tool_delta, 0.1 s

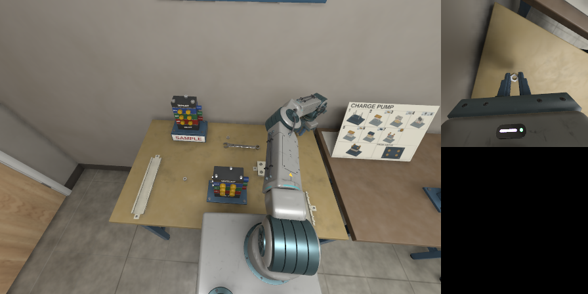R 467 763 671, 0 100 1, 43 1 -90, 16. Base. Camera 807, 0 80 59, 100 0 0

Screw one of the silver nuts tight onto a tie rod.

R477507490499500494484
